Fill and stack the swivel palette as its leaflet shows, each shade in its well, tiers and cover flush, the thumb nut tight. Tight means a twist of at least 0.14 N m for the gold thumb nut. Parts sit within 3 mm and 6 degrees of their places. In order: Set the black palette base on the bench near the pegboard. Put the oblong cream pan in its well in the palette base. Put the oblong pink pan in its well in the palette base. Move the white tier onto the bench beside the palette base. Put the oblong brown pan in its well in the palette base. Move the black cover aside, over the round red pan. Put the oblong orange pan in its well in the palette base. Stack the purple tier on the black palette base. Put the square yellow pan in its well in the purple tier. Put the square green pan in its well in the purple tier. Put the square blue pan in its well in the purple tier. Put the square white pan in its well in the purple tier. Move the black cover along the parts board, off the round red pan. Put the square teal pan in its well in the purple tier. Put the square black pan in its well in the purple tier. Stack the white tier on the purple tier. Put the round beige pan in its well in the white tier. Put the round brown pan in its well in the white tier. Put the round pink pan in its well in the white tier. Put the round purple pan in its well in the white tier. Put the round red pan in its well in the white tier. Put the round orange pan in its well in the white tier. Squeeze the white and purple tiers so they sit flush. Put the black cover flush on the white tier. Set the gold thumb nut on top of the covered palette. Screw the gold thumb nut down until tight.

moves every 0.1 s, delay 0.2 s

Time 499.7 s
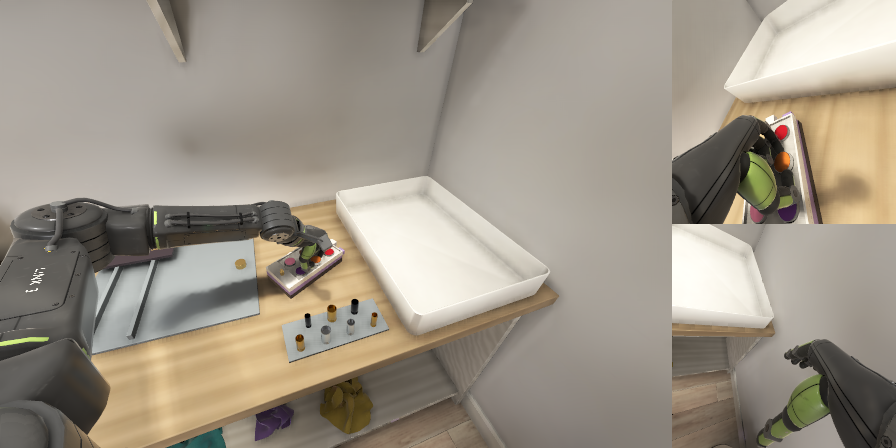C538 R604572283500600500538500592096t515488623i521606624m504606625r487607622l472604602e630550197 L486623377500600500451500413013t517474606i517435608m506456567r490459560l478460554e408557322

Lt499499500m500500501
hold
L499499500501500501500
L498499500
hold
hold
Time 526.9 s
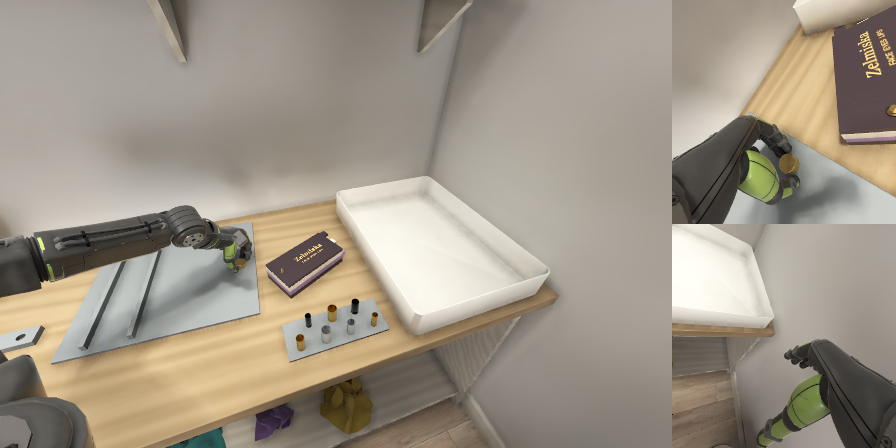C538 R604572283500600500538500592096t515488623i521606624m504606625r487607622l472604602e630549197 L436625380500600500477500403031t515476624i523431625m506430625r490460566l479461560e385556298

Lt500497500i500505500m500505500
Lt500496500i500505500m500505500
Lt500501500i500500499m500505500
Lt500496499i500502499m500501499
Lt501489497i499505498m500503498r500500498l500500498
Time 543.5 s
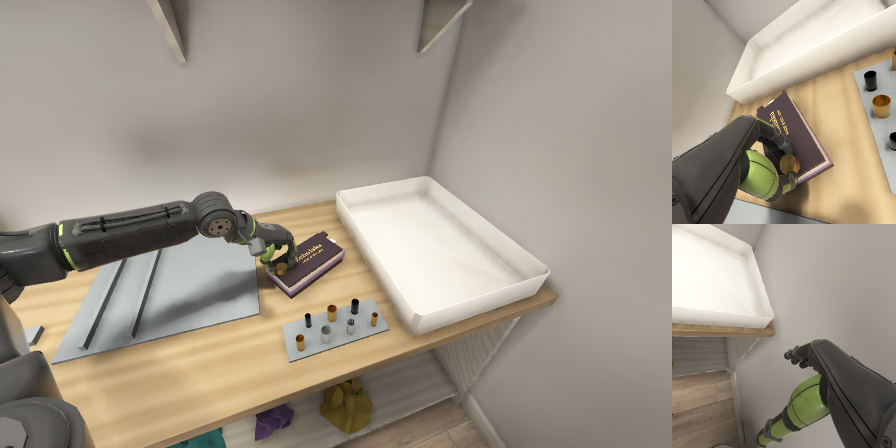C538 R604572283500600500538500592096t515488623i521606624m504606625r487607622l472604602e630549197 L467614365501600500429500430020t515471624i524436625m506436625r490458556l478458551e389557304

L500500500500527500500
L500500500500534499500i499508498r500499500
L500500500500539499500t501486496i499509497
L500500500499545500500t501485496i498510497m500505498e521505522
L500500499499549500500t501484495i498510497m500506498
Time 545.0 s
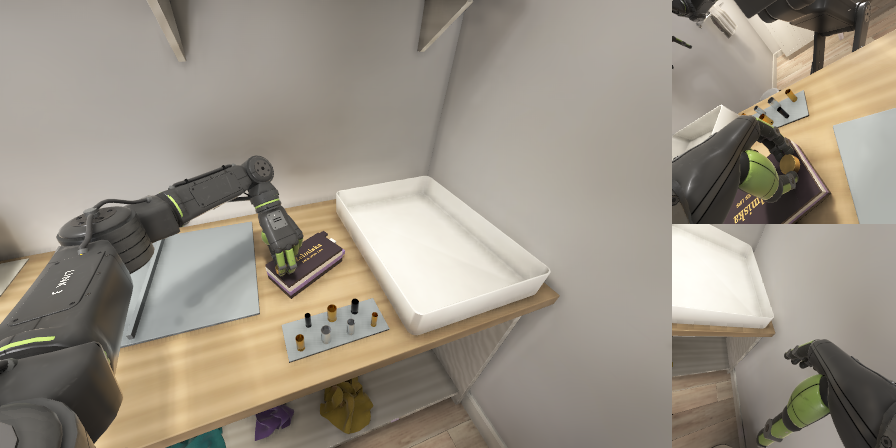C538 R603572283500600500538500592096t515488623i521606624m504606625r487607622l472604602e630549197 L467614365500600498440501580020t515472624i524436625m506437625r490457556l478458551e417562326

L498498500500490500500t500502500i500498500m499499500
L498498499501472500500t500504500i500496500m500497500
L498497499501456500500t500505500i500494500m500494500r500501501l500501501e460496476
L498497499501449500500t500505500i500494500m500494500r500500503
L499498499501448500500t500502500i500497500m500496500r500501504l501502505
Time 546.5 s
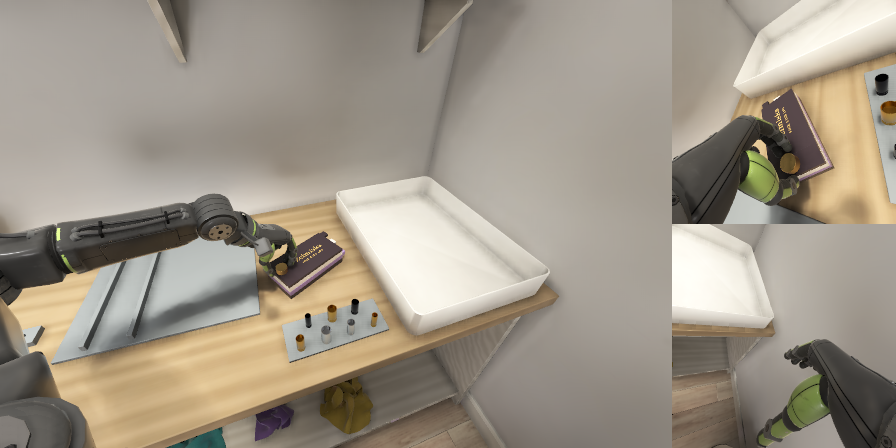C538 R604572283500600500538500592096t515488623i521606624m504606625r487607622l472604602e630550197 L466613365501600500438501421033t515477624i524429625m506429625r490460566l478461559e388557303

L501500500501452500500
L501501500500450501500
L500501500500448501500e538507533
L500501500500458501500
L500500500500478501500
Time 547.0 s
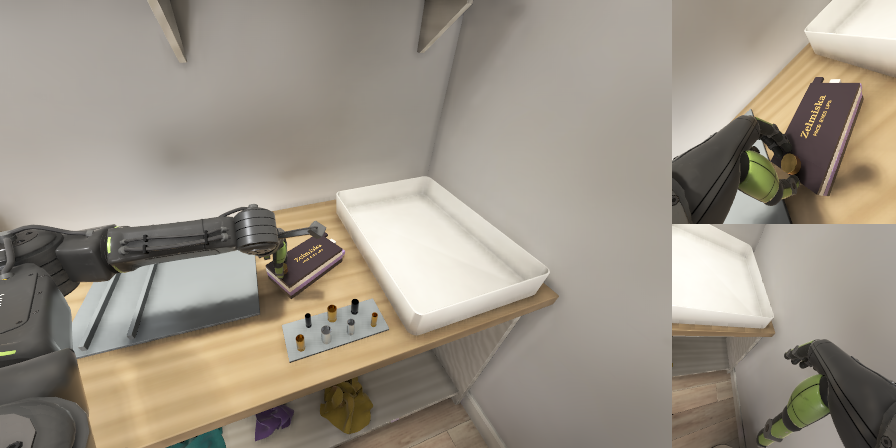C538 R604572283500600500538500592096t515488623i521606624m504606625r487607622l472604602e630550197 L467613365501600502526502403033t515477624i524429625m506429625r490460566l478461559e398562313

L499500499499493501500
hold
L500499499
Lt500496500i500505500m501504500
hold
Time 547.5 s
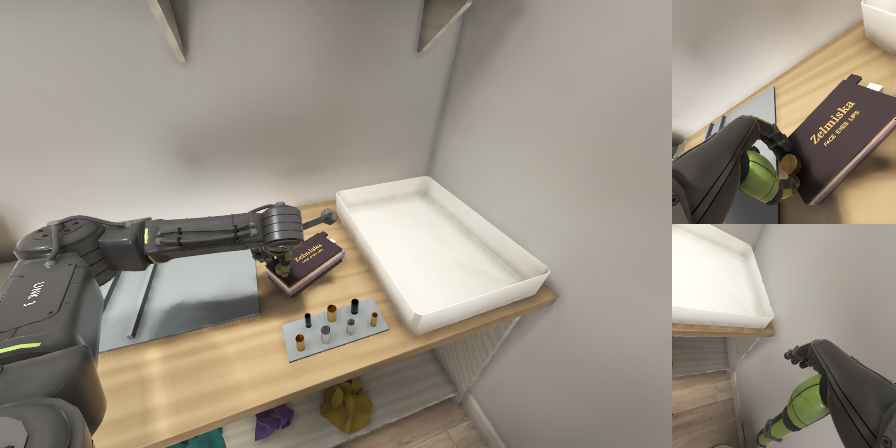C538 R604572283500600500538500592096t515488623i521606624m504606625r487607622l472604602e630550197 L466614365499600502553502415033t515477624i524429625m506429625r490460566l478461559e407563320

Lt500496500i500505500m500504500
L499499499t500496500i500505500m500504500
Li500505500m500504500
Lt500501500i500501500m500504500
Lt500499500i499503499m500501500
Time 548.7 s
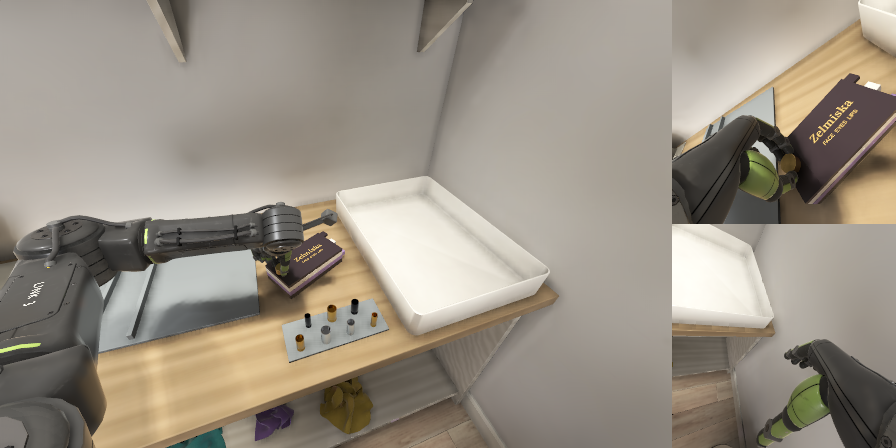C538 R604572283500600500538500592096t515488623i521606624m504606625r487607622l472604602e630550197 L466614365499600502550502413021t515471624i524435626m506436625r490460563l479461557e406563320

L499499499500550499500t502488497r500499497l500500498
L500500499499548499500t502486496i498509497m499505498l500500498
L500500499499545499500t502484496i498510497m499506498r500499497l500499498
L500500499500542499500l500499498
L500500499500539499500i499511497r500499498
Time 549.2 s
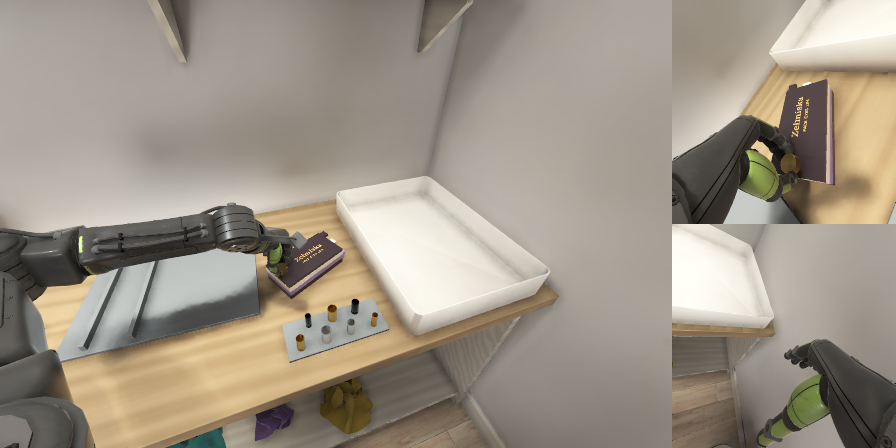C538 R604572283500600500538500592096t515488623i521606624m504606625r487607622l472604602e630550197 L467614365500600501473501404020t515471624i524435626m506436625r490459559l479461554e391559307

L500500500499537499500m500506498l500499499
L500500500499537500500
L500500500500537500500r499498499l500499499e508501510
L500500499500539499500
L500500499500543499500
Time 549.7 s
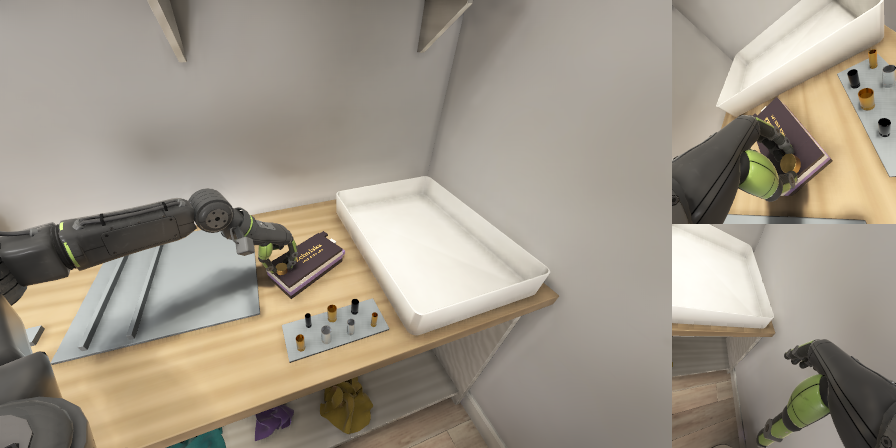C538 R604572283500600500538500592096t515488623i521606624m504606625r487607622l472604602e630550197 L467614366501600500416501446020t514471624i525436626m506437625r490458556l478459551e389558304

L500500499500548500500t502486496i498510497m500505498
L500500499500551500500t503484495i498511497m500506498e534506531
L500500499499553500500
L500499499499554500500
L500499499500551500500
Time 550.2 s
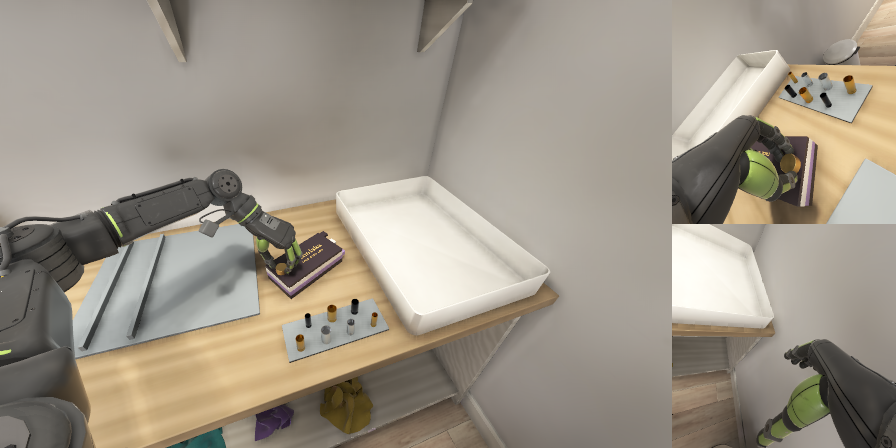C538 R604572283500600500538500592096t515488623i521606624m504606625r487607622l472604602e630549197 L467614366501600499403502524020t514471624i524436626m506437625r489457556l478458551e400561315

L499499499500532501500
L499499499
Lt501487496i498510497m501504498
L498499499500500500500t501489497i498509497m501503499
Lt501487496
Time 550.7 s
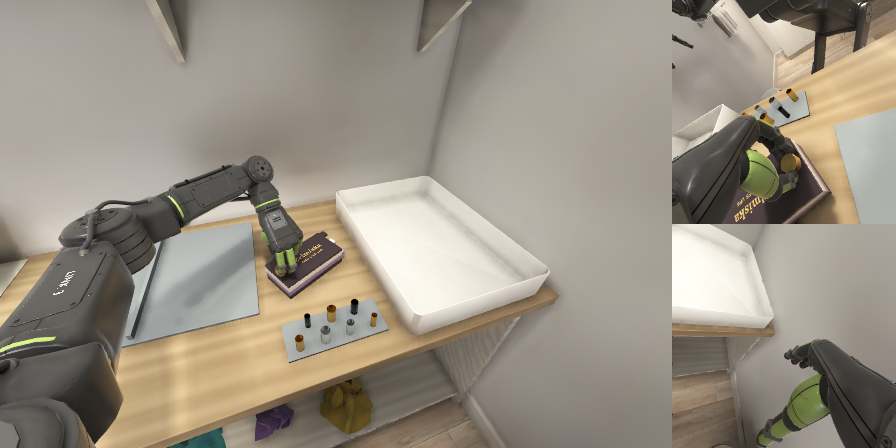C538 R603572283500600500538500592096t515488623i521606624m504606625r487607622l472604602e630549197 L467614365500600498439502580020t515471624i525435626m506437625r489457556l478458551e417562326

Lt502485496i498510497m500505498
L499499499t502488497i499508498m500504498
L499499499500499500500t501496499i500503499m500502499
L499499499501494500500t500501500i500499500m500499500
L498498499501477500500t500503500i500497500m500497500
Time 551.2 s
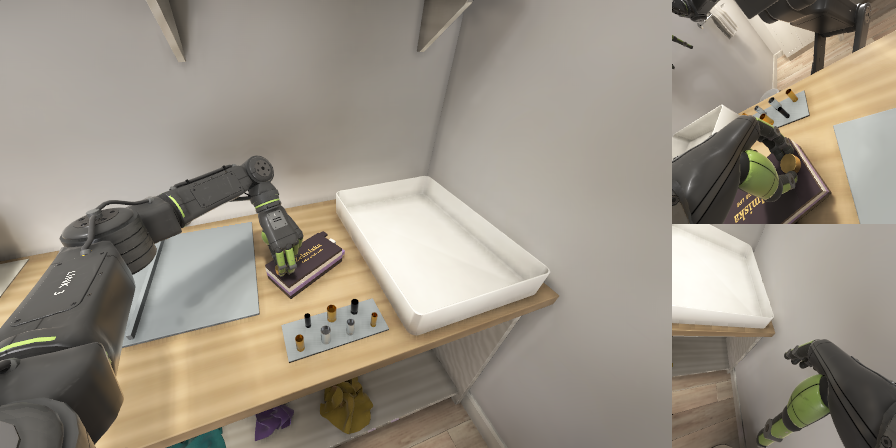C538 R603572283500600500538500592096t515488623i521606624m504606625r487607622l472604602e630549197 L467614365500600498440502580020t514471624i524435626m506436625r489457556l478458551e417562326

L498497499500459500500t500505500i500495500m500495500e464496480
L498497499500450500500t501506500i499493500m500493500r500502504l501501504
L499498499501449500500t501503500i499496499m500495500r500501503l500501503
L500498499501448499500m500498500r500502507l501502506
L500498498501448499500r500501504l500501503
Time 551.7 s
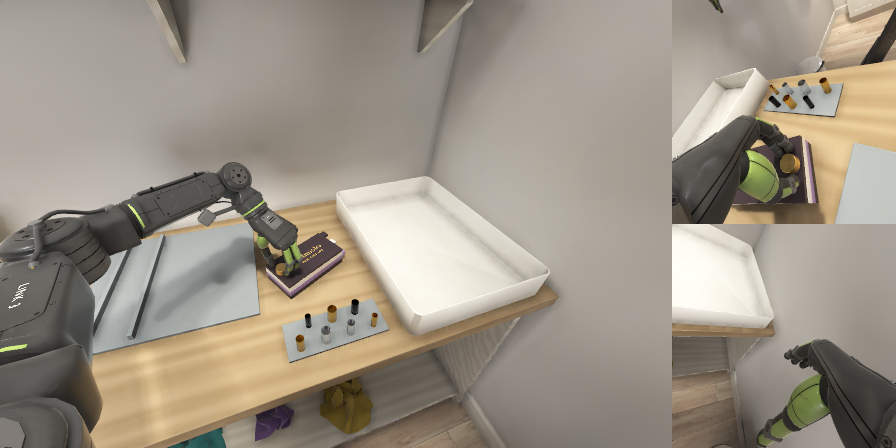C538 R604572283500600500538500592096t515488623i521606624m504606625r487607622l472604602e630550197 L466614365500600498405501532033t515477624i524429626m506430625r490458558l478459552e405562318

L500498498501453499500r500500504
L501498498501459499500r500500502l500500502
L501499499501462499500r500500502
L500499499500463500500r500500502
L501499499500463500500r500500502l501500502
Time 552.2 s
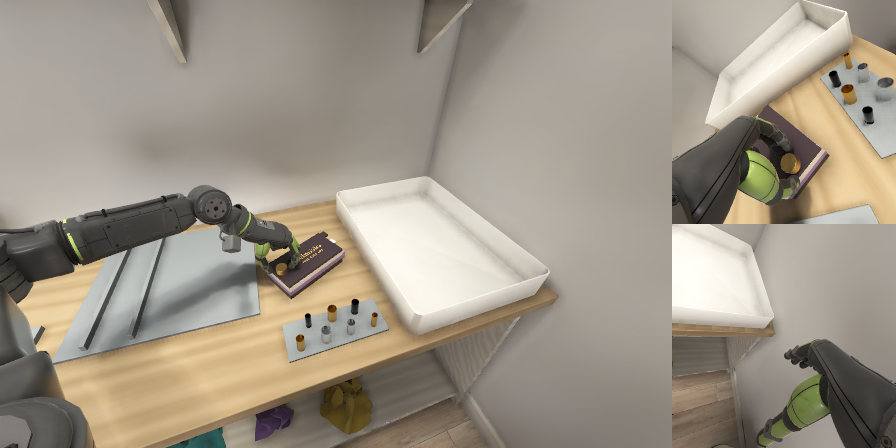C538 R604572283500600500538500592096t515488623i521606624m504606625r487607622l472604602e630550197 L466613365501600500413501450033t515477624i524429625m506429625r490459563l478460557e390558305

L500499499501462500500
L500499499501459500500r500501501
L501499500501456500500
L501499500501453500500
L501500500500450500500
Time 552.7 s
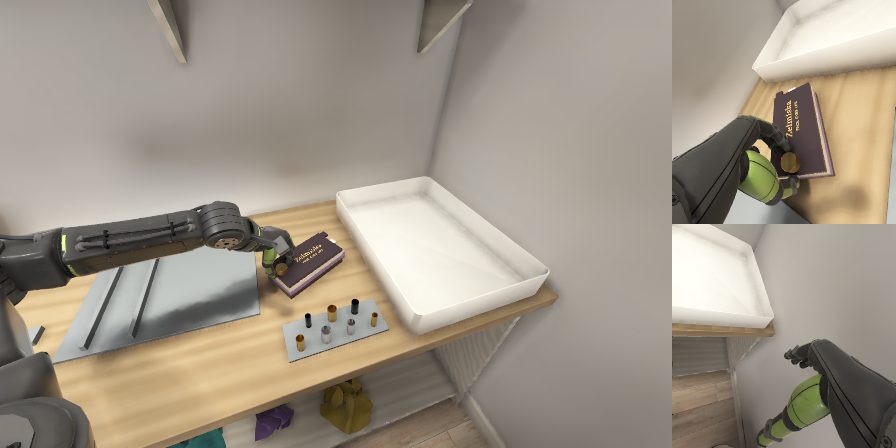C538 R604572283500600500538500592096t515488623i521606624m504606625r487607622l472604602e630550197 L466613365501600502467502405033t515477624i524429625m506429625r490459566l479461559e389558304

L500501500500448501500e536508533
L500501500500453501500
L500500500500472501500
L500500499500490501500
hold
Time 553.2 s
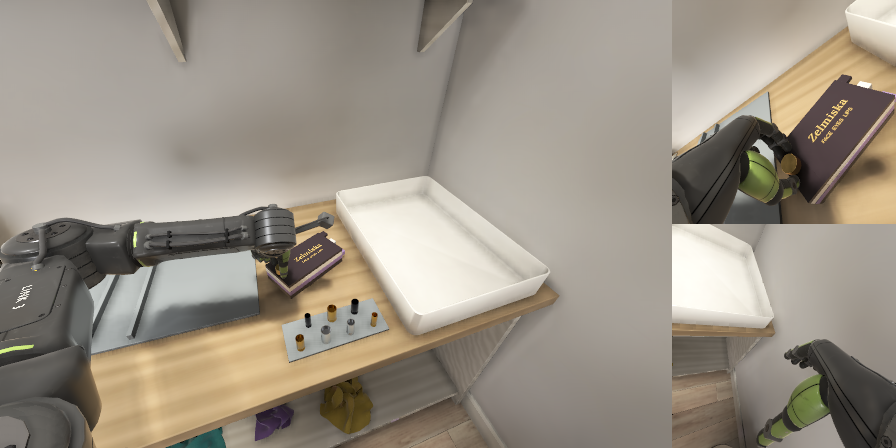C538 R604572283500600500538500592096t515488623i521606624m504606625r487607622l472604602e630550197 L466614365501600503545502411033t515477624i524429625m506429625r490460566l479461559e404563318

hold
Lt500496500i500503500m500504500
hold
Lt500496500m500504500
Lt500497500i500503500m500504500
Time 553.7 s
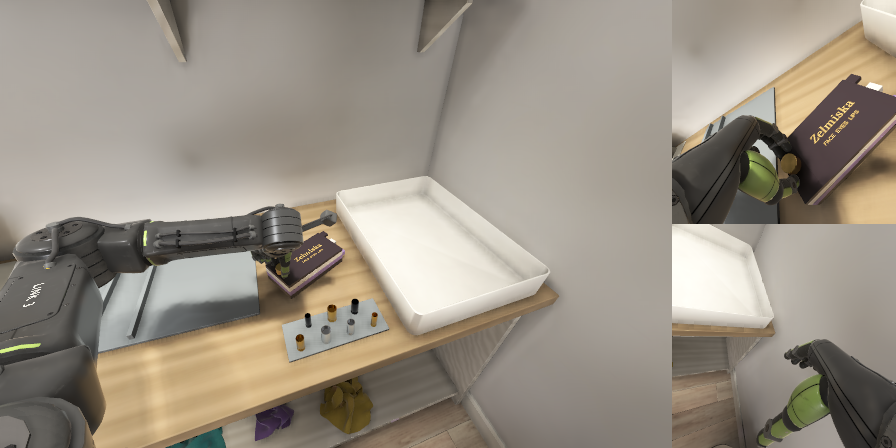C538 R604572283500600500538500592096t515488623i521606624m504606625r487607622l472604602e630550197 L466614365500600503553503415030t515476624i524430625m506431625r490460566l479461559e406564320

Lt500497500m500504500
Lt500496500i500503500m500504500
Lt500502500i500503500m500499500
Lt500502500m500499500
Lt500495499i499500500m500502499
Lt501488497i499503499m500506498r500500497l500500498
L500499499500503500500
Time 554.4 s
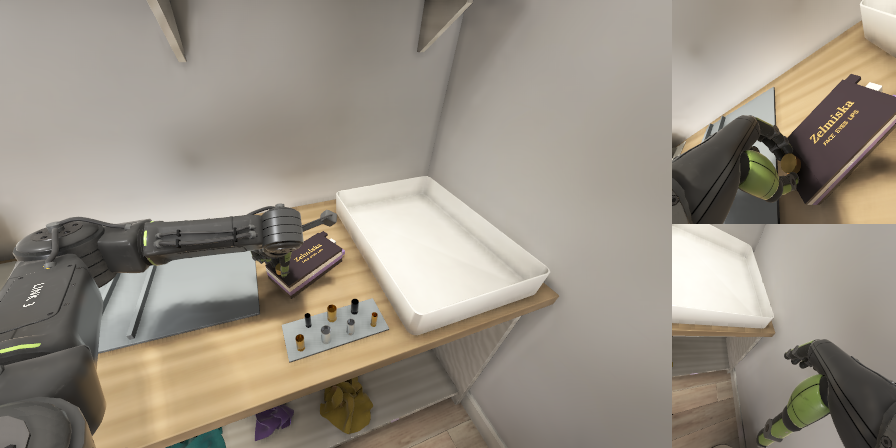C538 R604572283500600500538500592096t515488623i521606624m504606625r487607622l472604602e630550197 L466614365500600503553503415025t515474624i524434625m506434625r490460566l479461559e407564320

L500499500500516500500t501492498m500504499l501500497
L499500500499532499500t501491498i500504499m500505499r500500497
L499500500499544499500t501489497i500505499m500506498l501499498
L499499500500550499500r500500497l500500498
L500500500500549499500t500487497r500500497l500500498
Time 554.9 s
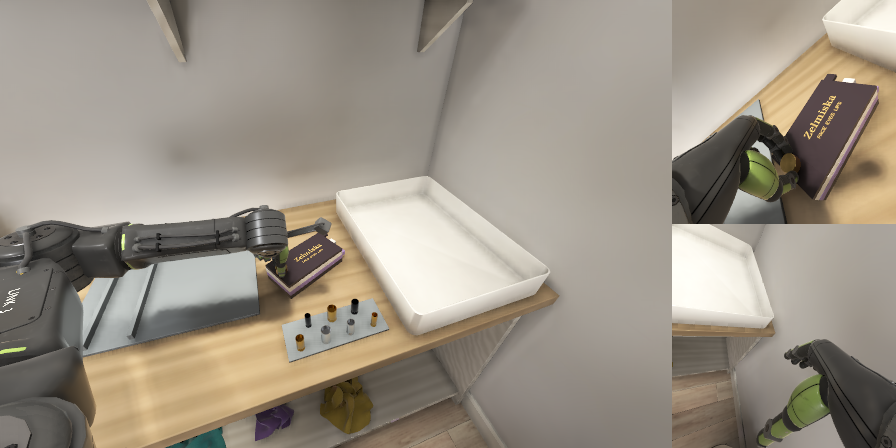C538 R604572283500600500538500592096t515488623i521606624m504606625r487607622l472604602e630550197 L466614365500600502523502403021t515471624i523434625m507436625r490460562l479461556e401562316

L501500500499546499500t500485496i499507498m499507497l500500498
L501500500499543499500r500499497l500499498
L501500500500539498500t501485496l500499498
L501499500500536498500r500499498l500499498
L501499500500536499500r500499498e503499504
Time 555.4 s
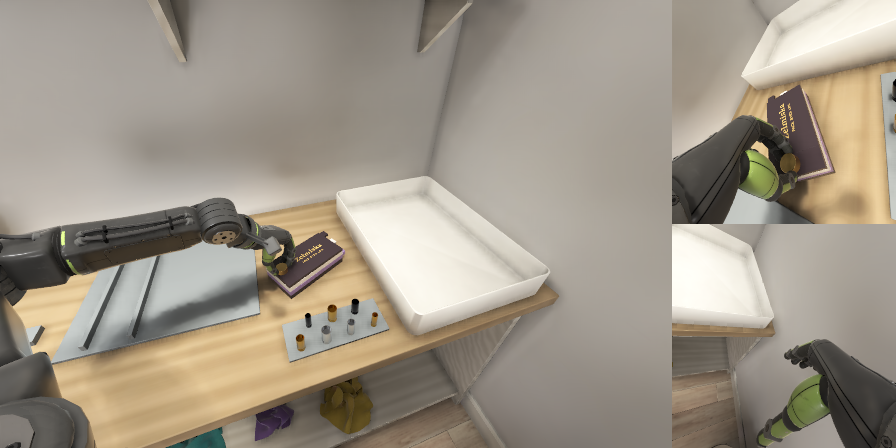C538 R604572283500600500538500592096t515488623i521606624m504606625r487607622l472604602e630550197 L466614365501600500448501414020t515470624i523434625m506437625r490460559l478460553e389558304

L501500500500537500500
L501500500500538499500
L501499500500542499500r500498499l500499499
L502499500500548499500e526508526
L502500500500551499500
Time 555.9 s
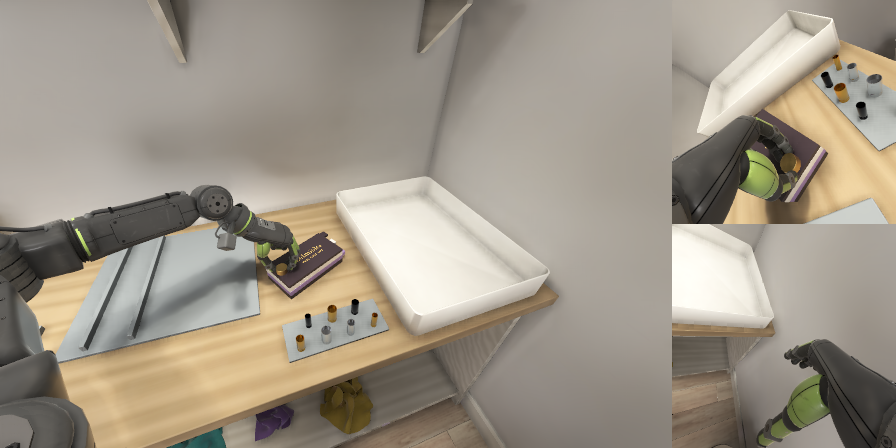C538 R604572283500600500538500592096t515488623i521606624m504606625r487607622l472604602e630550197 L467614366503600498404502473020t515471624i523434625m506437624r490458556l478459551e391559307

L502499499500553499500
L502499499499554500500
L502499499499554500500e551502531
L501499499500539500500
L500498498500517501500
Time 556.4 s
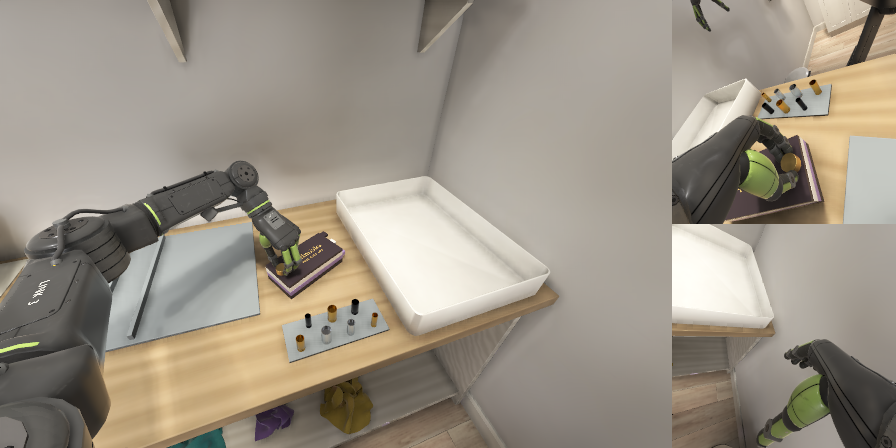C538 R604572283500600500538500592096t515488623i521606624m504606625r487607622l472604602e630550197 L467614366502600496422504562020t516471624i523434625m506438624r490457555l478458551e409563321

Lt499485495i499508498m500504499
hold
L500499499t499486496i499507498
L500499499t500494498i499503499m500502499
L499499499500498500500t501501500i500499500m500500499
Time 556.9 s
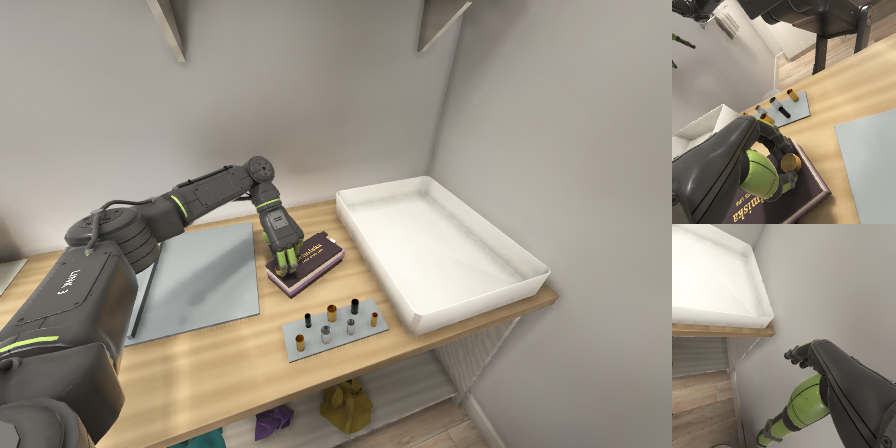C538 R603572283500600500538500592096t515488623i521606624m504606625r487607622l472604602e630549197 L467614366500600496439504579019t515470624i524434625m506438625r490457555l478458551e418563326

L499498499501484500500t501503500i500497500m500498500
L498497499501464500500t501504500i500495500m500496500
L497497498501452500500t501504500m500495500e455495474
L497497498500448500500i500499500
L499497498500448500500t500502500m500496500r500501502l500501501
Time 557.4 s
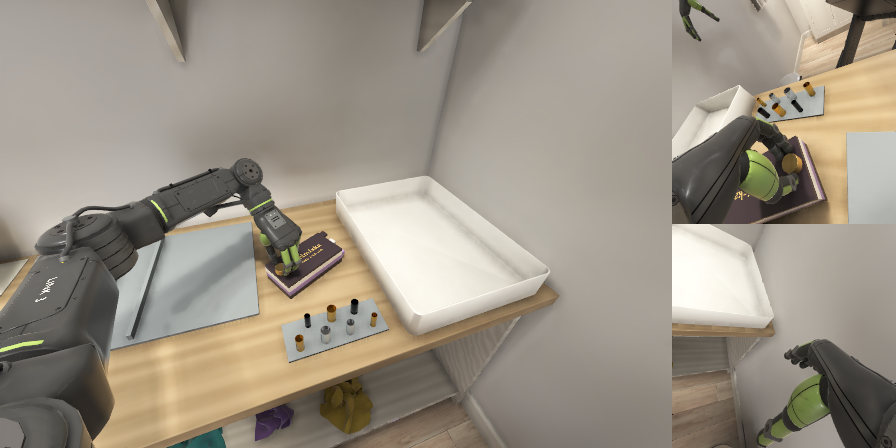C538 R603572283500600500538500592096t515488623i521606624m504606625r487607622l472604602e630549197 L467614366501600497416503554027t515474624i524430625m506435624r490457555l478458551e411563323

L499499498501448500500i500501500m501497501r500502506l501502505
L500499498501453499500i500499500r500502505l501502504
L500498498501458499500m501498501r500502507l501502506
L499499499501462500500
L500499499501464500500r500501504l500501504
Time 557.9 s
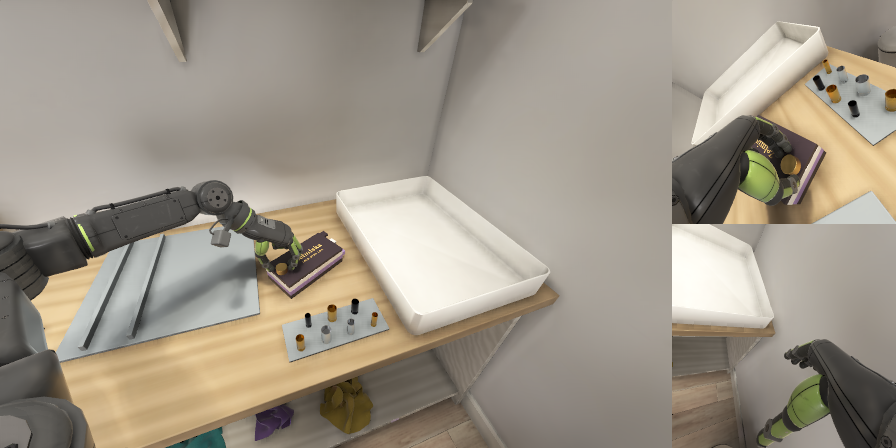C538 R604572283500600500538500592096t515488623i521606624m504606625r487607622l472604602e630550197 L467613365503600499403502475032t516477624i524430625m506430625r490459560l478460554e392559307

L500499499501464500500
L500499498500464500500r500500502
L500499498500462500500
L501499500501460500500
L501499500501457500500
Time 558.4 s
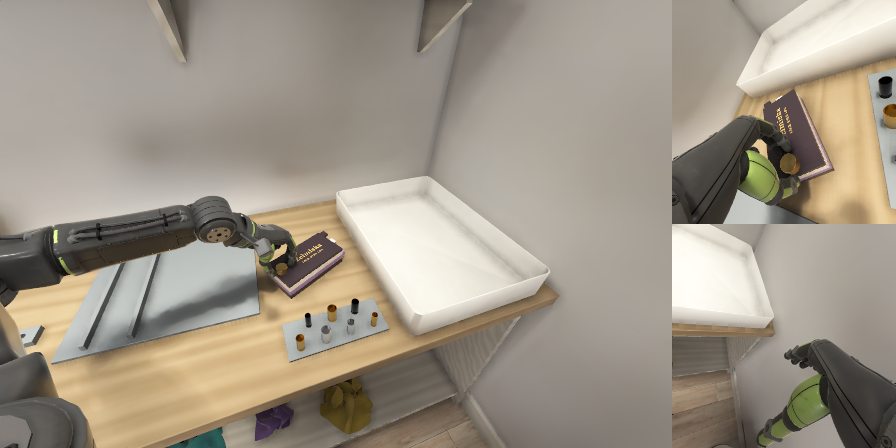C538 R604572283500600500538500592096t515488623i521606624m504606625r487607622l472604602e630550197 L467613365503600501446503416033t516477624i524429625m507429625r490460566l478461559e388557303

L501499500501452500500
L500500500501449501500
L500502500500449501500e539511533
L500501500500460501500
L500500499500479502500
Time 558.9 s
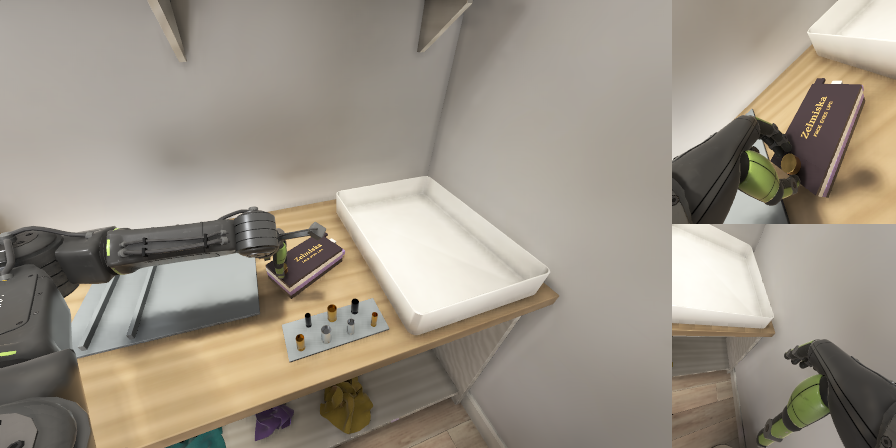C538 R604572283500600500538500592096t515488623i521606624m504606625r487607622l472604602e630550197 L467613365501600504528504404033t516477624i524429625m507429625r490460566l478461559e398563313

hold
hold
hold
Lt499496501i500503501m500505500
L500499500
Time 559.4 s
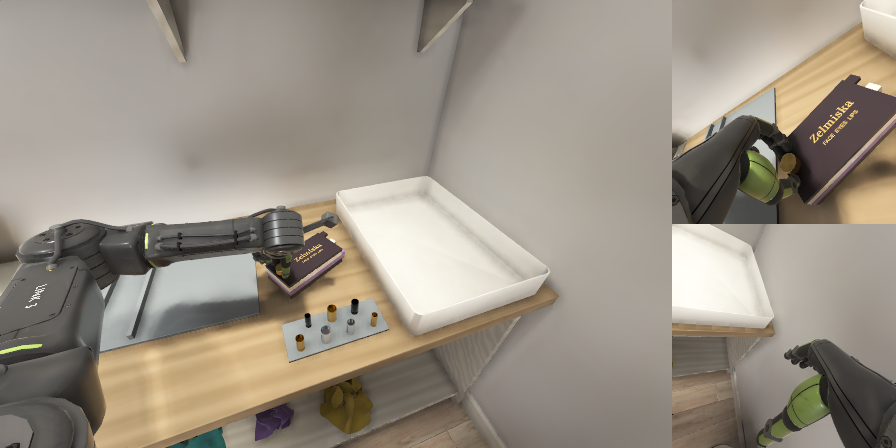C538 R604572283500600500538500592096t515488623i521606624m504606625r487607622l472604602e630550197 L467614365499600504553504415033t516477624i524429625m507429625r490460566l478461559e407565320

Lt500496500i500504500m500505500
Lt500494500i500506500m500505500
Lt500494500i500506500m500505500
Lt500498500i500501500m500501500
Lt501494498i499503499m499503499r500500499
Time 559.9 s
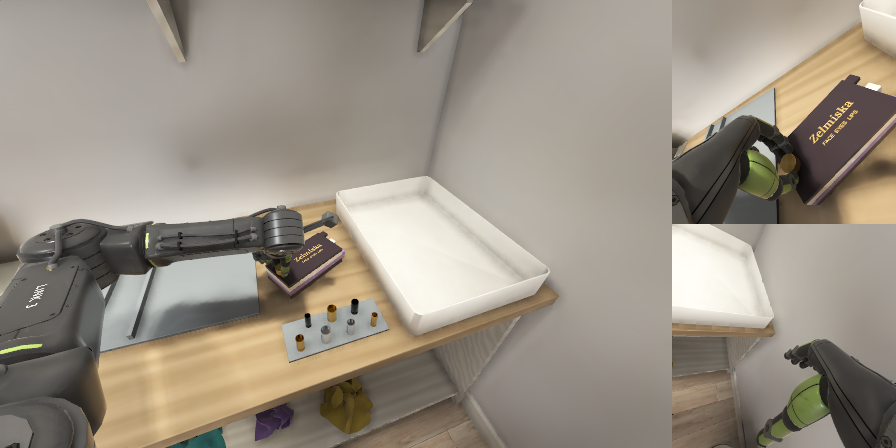C538 R604572283500600500538500592096t515488623i521606624m504606625r487607622l472604602e630550197 L467614365499600504553504415023t515472625i524433626m507435626r490460566l478461559e407565320

Lt501487496i499506498m499506497r500500497l501499498
Lt502482494i499509497m499509496
Lt502484495r500500497l501499497
L499499499500508499500t502483495i499510497m500509497r500500497
L499499500500523499500l500500498
L499499500500538499500r500500497l500500498
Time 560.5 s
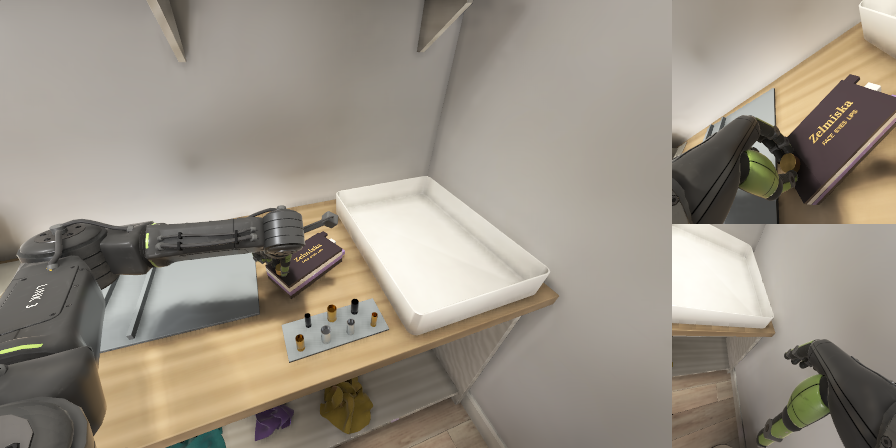C538 R604572283500600500538500592096t515488623i521606624m504606625r487607622l472604602e630550197 L467614365499600504553504415020t515470624i524435625m506436625r490460563l479460557e407565320

L499499500500547499500
L499499500500549499500r500500497l500499498
L499500500500547499500
L500500500500544499500t500483495r500499497l500499498
L500500500500540499500
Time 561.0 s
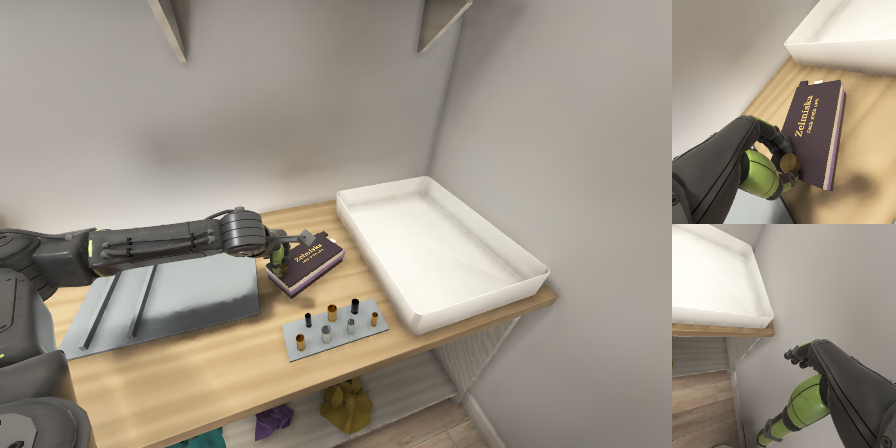C538 R604572283500600500538500592096t515488623i521606624m504606625r487607622l472604602e630550197 L467614365502600503488503401019t516470624i524435625m506437625r491460560l479460554e393560308

L500500500500536499500
L500500501500535499500r499499499l500499499e500496501
L500500501500535499500
L500499501500535500500
L500500501500537500500r500498499l500500499
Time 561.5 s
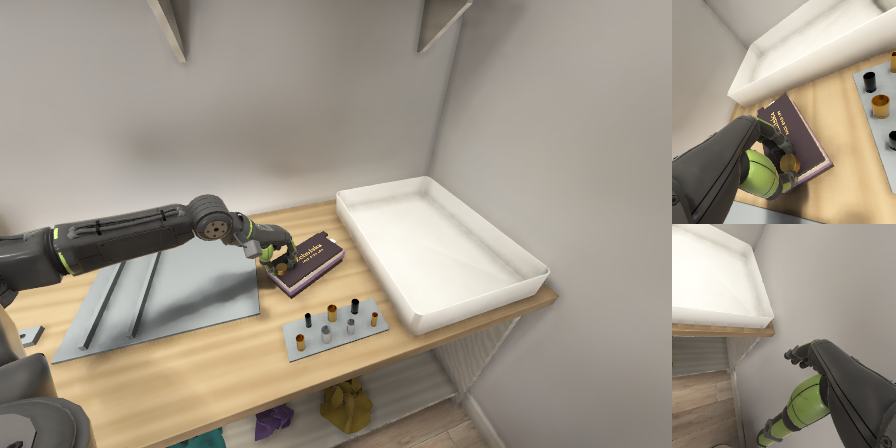C538 R604572283500600500538500592096t515488623i521606624m504606625r487607622l472604602e630550197 L467614365504600501425504434019t515470624i524435625m506437625r490459557l478459552e388557303

L500500501500541500500
L500499501500546499500
L501499501500540499500
L501499501500528500500
L500499500500521500500e518501516
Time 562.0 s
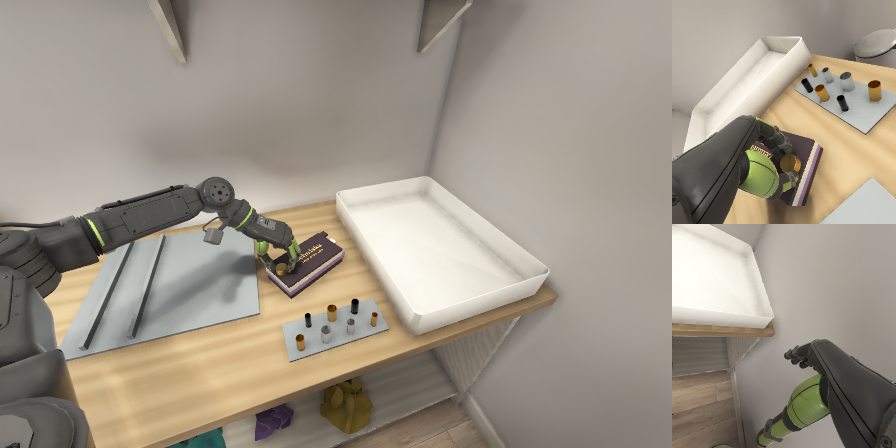C538 R604572283500600500538500592096t515488623i521606624m504606625r487607622l472604602e630550197 L467614366504600499400504500019t516470624i524435625m506437625r490457556l478458551e396561311

L500499500500519500500
L500499500500518501500
L500499500500518501500
L500499501500529501500t498482494m500507497
L500499501500542501500
